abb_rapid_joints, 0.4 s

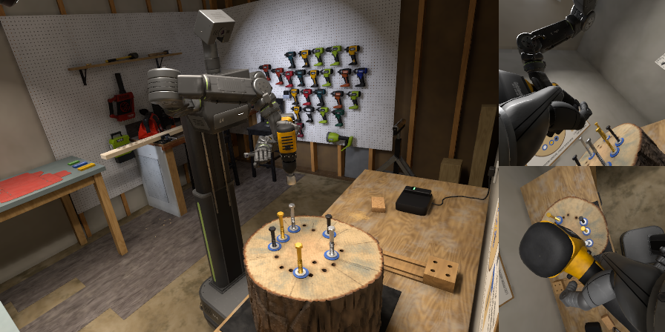R joints 114 39 -111 119 -108 64 49, 542 -82 1258, 81 45 -38, -21 -39 -90, 21, tips 30 26 87, 16 82 102, 5 37 77, -8 32 72, -23 44 70. L joints 8 29 -64 126 -47 -24 64, 358 -93 1115, 54 -61 -58, -39 43 -82, 0, tips 29 -55 86, 17 -35 54, 5 -34 54, -8 -32 49, -19 -31 46. Torso joints 921. Base. Camera 1113 -817 1566, -69 61 -38, 70 71 -12
T_ROB_R: MoveAbsJ [113.9,38.5,-111.4,119.1,-108.3,63.5,48.7], vmax, fine, tool0;
T_ROB_R: g_MoveTo 20.7;
T_ROB_R: Set_thumb [30.0,26.3,86.8];
T_ROB_R: Set_index [16.2,81.9,102.2];
T_ROB_R: Set_middle [4.6,37.4,76.6];
T_ROB_R: Set_ring [-8.2,31.6,71.8];
T_ROB_R: Set_little [-23.2,43.6,69.8];
T_ROB_L: MoveAbsJ [8.1,28.8,-63.9,125.6,-46.7,-23.9,64.1], vmax, fine, tool0;
T_ROB_L: g_MoveTo 0.0;
T_ROB_L: Set_thumb [29.2,-54.8,85.7];
T_ROB_L: Set_index [17.3,-34.9,53.7];
T_ROB_L: Set_middle [4.9,-33.6,54.0];
T_ROB_L: Set_ring [-8.3,-31.9,49.3];
T_ROB_L: Set_little [-18.5,-31.3,45.6];
Set_torso [921.4];
Set_base [0.0,0.0,0.0];

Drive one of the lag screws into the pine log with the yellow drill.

T_ROB_R: MoveAbsJ [108.4,37.6,-114.7,118.9,-115.0,60.7,52.2], vmax, fine, tool0;
T_ROB_R: g_MoveTo 6.0;
T_ROB_R: Set_thumb [26.9,65.9,66.2];
T_ROB_R: Set_index [15.7,72.7,103.9];
T_ROB_R: Set_middle [4.6,32.2,54.3];
T_ROB_R: Set_ring [-8.2,34.6,39.5];
T_ROB_R: Set_little [-18.0,35.2,37.4];
T_ROB_L: MoveAbsJ [11.5,30.9,-64.3,128.0,-42.7,-25.7,63.2], vmax, fine, tool0;
T_ROB_L: Set_thumb [28.6,-55.2,85.6];
T_ROB_L: Set_index [17.4,-34.9,53.6];
T_ROB_L: Set_middle [4.9,-33.7,53.9];
T_ROB_L: Set_ring [-8.3,-31.8,49.7];
T_ROB_L: Set_little [-18.1,-31.3,46.1];
Set_base [0.1,0.0,0.0];
